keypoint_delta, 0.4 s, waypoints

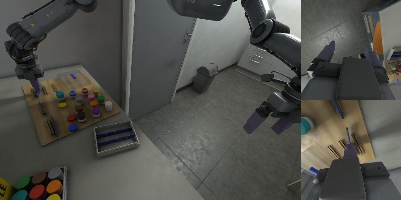R -517 488 591, 0 100 0, -91 0 -42, 1. L 397 292 276, 0 100 0, -100 0 -9, 94. Base. Camera 527, 9 63 77, 99 -14 0

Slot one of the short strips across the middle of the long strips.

R540456478496501497504500501 L499500500 B500500500
